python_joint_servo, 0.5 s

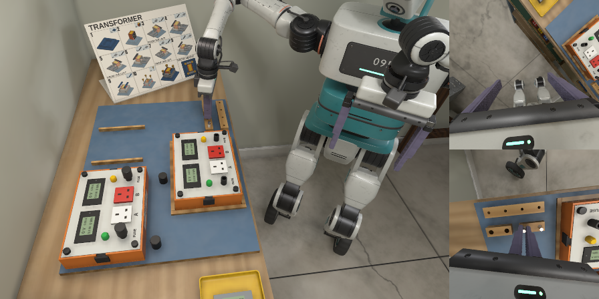R joints 65 115 -80 127 -89 73 -97, 232 -486 51, 0 0 -100, 94 34 0, 8. L joints 119 13 -92 80 -63 99 -111, 440 22 293, 0 0 -100, 0 -100 0, 128. Torso joints 320. Base. Camera 1001 -63 771, -63 -29 -72, -45 89 4
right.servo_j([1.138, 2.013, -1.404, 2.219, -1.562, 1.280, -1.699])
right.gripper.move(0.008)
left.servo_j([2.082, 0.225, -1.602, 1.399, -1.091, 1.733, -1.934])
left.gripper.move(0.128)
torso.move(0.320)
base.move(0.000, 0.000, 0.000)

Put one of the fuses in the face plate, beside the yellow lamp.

right.servo_j([1.184, 1.983, -1.216, 2.222, -1.450, 1.477, -1.658])
right.gripper.move(0.000)
left.servo_j([2.082, 0.223, -1.602, 1.395, -1.091, 1.734, -1.936])
